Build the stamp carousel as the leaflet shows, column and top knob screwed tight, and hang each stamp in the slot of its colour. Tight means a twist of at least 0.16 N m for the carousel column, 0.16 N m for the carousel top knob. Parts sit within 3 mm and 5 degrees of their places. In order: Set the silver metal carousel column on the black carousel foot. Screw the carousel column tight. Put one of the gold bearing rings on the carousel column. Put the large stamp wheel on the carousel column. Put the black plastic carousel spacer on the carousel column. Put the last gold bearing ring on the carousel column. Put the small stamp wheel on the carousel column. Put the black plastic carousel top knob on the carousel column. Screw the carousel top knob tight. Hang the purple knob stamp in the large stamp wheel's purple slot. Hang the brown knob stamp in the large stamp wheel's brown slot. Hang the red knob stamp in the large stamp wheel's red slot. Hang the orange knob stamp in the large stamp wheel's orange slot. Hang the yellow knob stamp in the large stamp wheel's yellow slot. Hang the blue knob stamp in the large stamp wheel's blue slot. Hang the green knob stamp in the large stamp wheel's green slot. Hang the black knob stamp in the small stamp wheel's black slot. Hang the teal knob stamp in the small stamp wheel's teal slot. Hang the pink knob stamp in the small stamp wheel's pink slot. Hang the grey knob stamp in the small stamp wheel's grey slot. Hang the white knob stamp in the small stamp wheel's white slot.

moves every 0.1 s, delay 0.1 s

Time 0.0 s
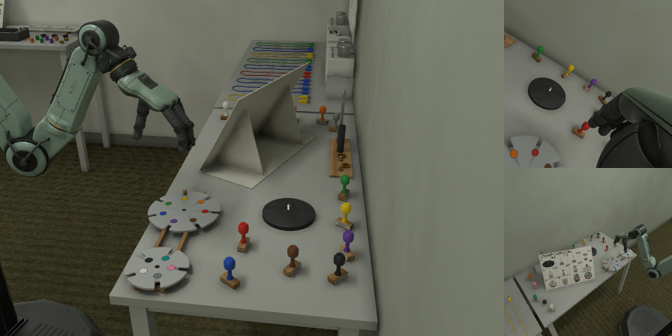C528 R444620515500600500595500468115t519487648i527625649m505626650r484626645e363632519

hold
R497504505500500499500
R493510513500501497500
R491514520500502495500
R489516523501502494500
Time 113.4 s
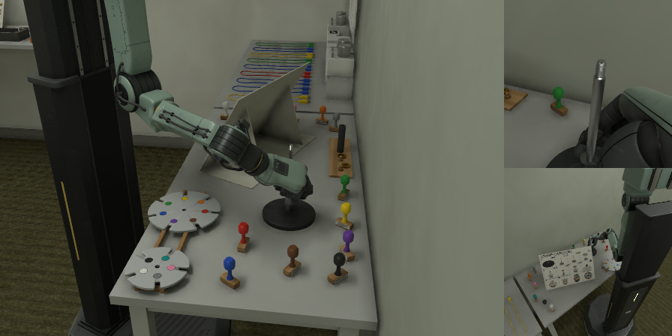C528 R521662522508586550599499485010t525542648i530568649m509576651r487552567e423604552

Rt499499499i499500499m500500499
Rm500500499
Rt500496500i499502499m500503500
Rt497489501i500510500m500507500r500498505
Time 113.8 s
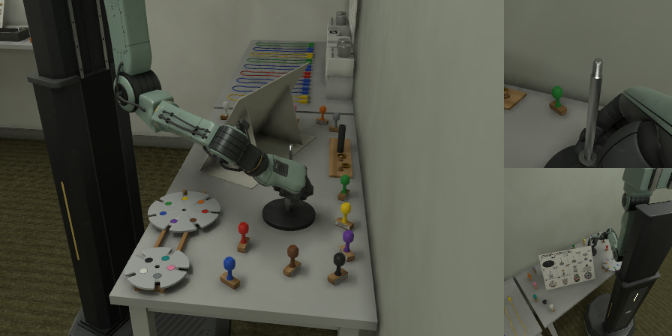C528 R520662522508586550599500484015t526540647i531572649m509577650r487552567e423604552

Rt495485501i500516500m500510499r500499506
Rt495490501i500515500m500506499r500499506
Ri500506501r500499506
Ri500499500r500499505
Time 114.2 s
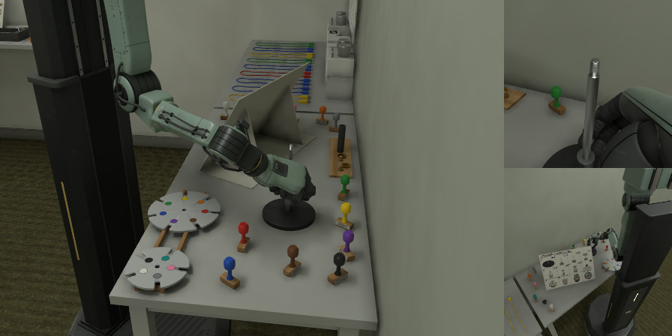C528 R520662521508586550599500484040t521527648i530586649m509586650r487550573e424604552

Rt499500500i500497500m500499500r500498505
Ri500498500r500499503
hold
hold
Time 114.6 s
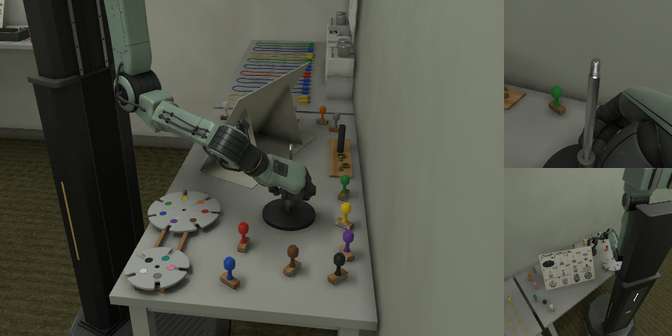C528 R520662521508586550599500484040t520526649i530586649m509586649r487549579e424604552

hold
hold
R500500499
R499499495
R499499493
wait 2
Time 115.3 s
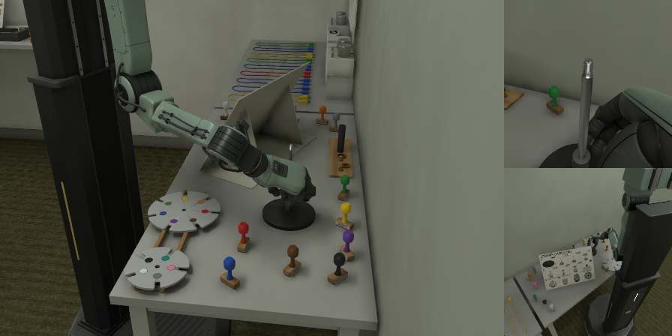C528 R520662519508586550599500484040t520526649i530585650m509586649r487548580e424604552

hold
Rt500499500i500502500
Rt500492502i499511503m499490494
Rt499478502i495523502m498475477
Rt500468500i492531500m499468454
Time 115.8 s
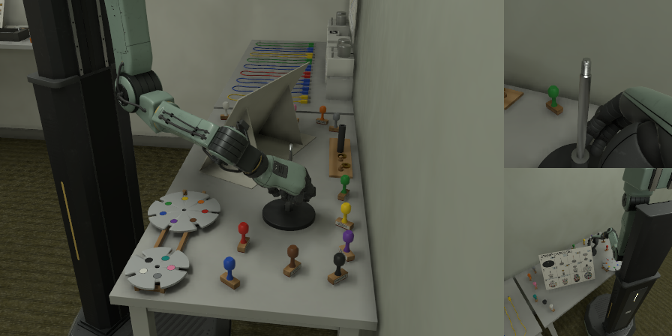C528 R520662519508586550599500484042t520524649i530589651m508583648r487548580e424604551

Rt501473498i493524497m500478454
Rt501481497i494516496m501494468
Rm501500485
hold
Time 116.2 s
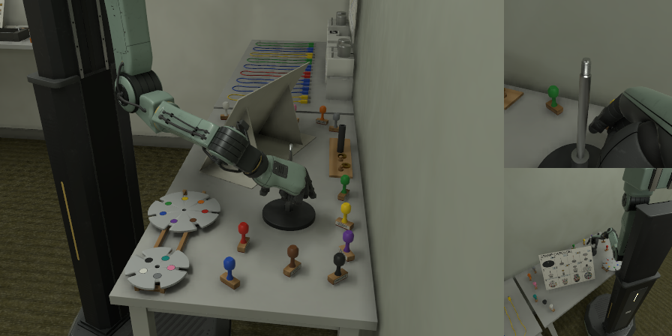C528 R520662519508586550599500484075t520491649i522619651m507552596r487548580e424604551

hold
Rt500504501i500496501m500500499
Rt500508501i500492501
Rt499510501i499490501
Rt499510500i499490500
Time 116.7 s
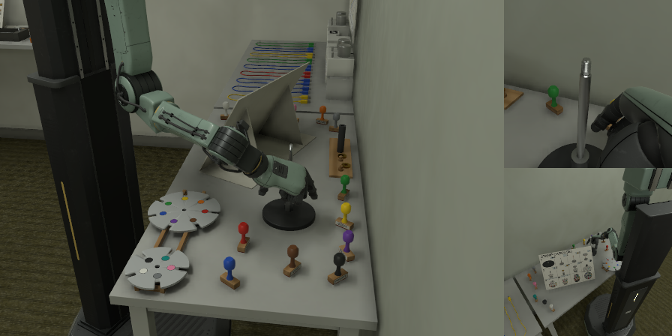C528 R520662519508586550599500484076t520491649i520620650m508552590r487548580e424604551

Rt500510500i500490500
Rt500511500i500490500
Rt500510499i500490496
Rt500510494i500489491
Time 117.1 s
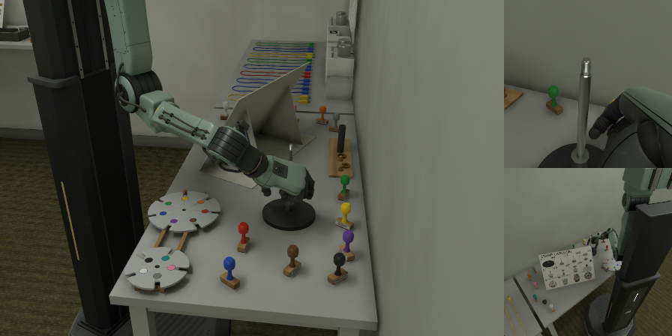C528 R520662519508586550599500484056t520504649i519607650m508553590r487548580e424604551

Rt501511487i501490486
Rt502510484i503491485
Rt501506488i502491490
Rt501505492i501497495
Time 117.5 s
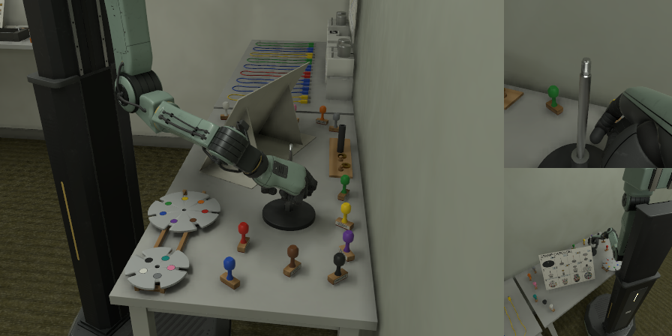C528 R520662519508586550599500484033t521519637i521591635m508553590r487548580e424604551

Rt501505496i501497499
hold
Ri500498500
Rt500501500
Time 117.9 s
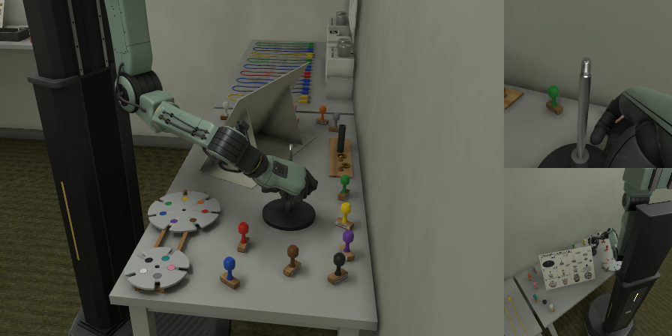C528 R520662519508586550599500484025t522525629i523586630m508553590r487548580e424604551

hold
Rt500501500
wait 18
R499498495
R498494484499499499500
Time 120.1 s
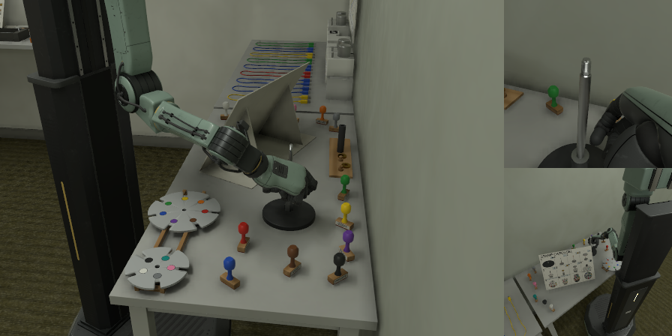C528 R520662519508586550599500484022t522527629i522585630m508553590r487548580e424604551

R500489479499493497500
R506484483498483492500
R512481492497476488500
R516481502498472487500
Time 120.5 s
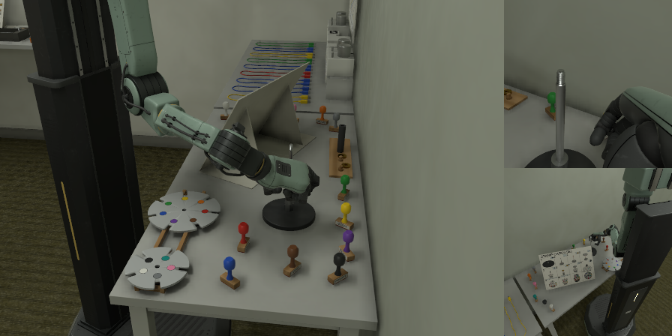C528 R520657512508587549600493497022t522527629i522585630m508553590r487548580e430604545

R520484513498470487500
R525488524496469488500
R529494535493471491500
R532501546489475493500
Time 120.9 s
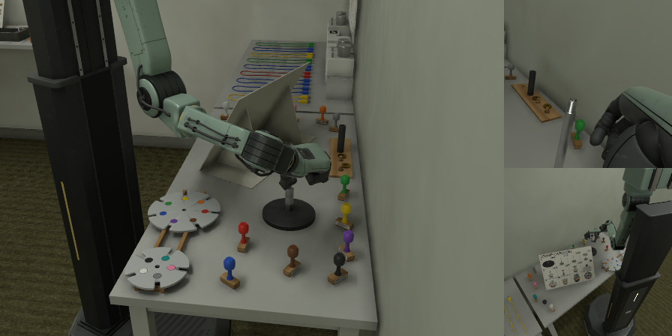C528 R531650519502589546585474546022t522527629i522585630m508553590r487548580e442600534

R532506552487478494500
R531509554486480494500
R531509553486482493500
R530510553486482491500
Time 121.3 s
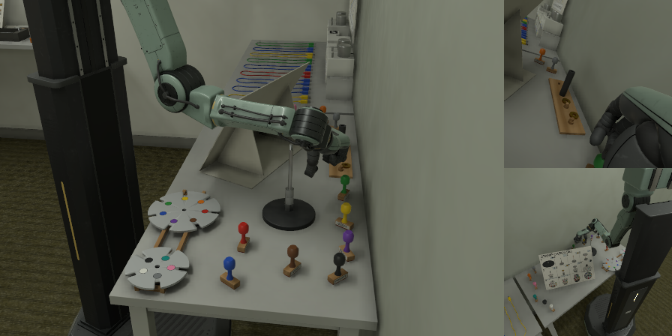C528 R544653541497596527562480576022t522527629i522585630m508553590r487548580e453598537

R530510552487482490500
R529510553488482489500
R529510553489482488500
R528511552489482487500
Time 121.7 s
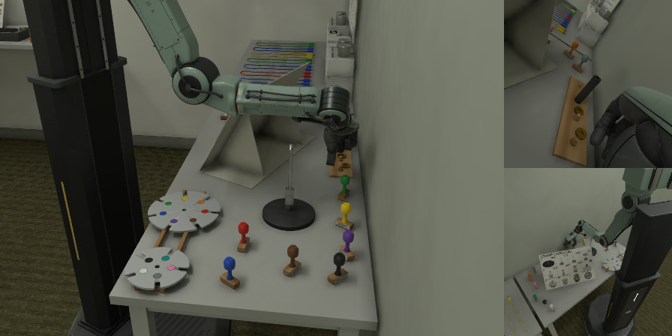C528 R557658564507599508535490593022t522527629i522585630m508553590r487548580e463595544

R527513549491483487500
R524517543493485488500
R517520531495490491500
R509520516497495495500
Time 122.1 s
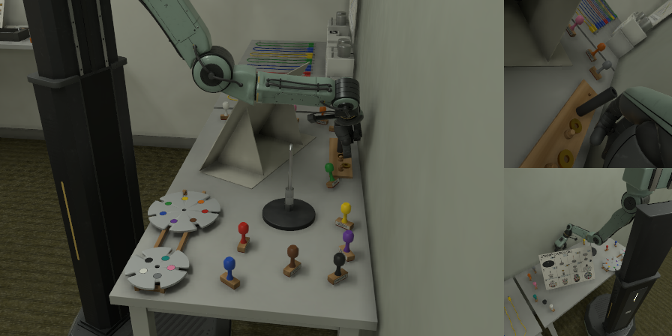C528 R569664583523597499510499599022t522527629i522585630m508553590r487548580e473591553

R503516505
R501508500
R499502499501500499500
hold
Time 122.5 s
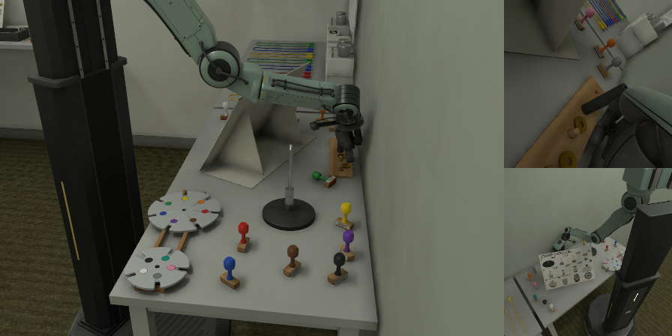C528 R571670586526597498507500600022t522527629i522585630m508553590r487548580e477588555

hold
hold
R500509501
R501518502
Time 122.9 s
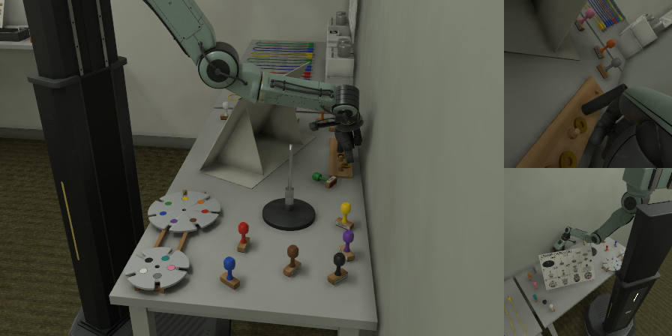C528 R571670586526596499507499600022t522527629i522585630m508553590r487548580e476589554

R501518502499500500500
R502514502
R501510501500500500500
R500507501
